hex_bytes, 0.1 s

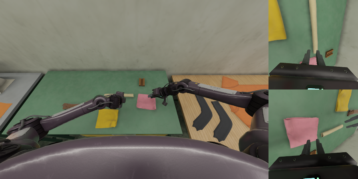R 134 651 362, -56 81 19, -83 -56 -4, 20. L -97 642 343, 11 82 56, 16 -57 81, 20. Base. Head 0 56. Camera 1642, 0 83 55, 100 0 0

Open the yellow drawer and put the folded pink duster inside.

800800800800800800D26800800800800800800D1F8317C8802800800
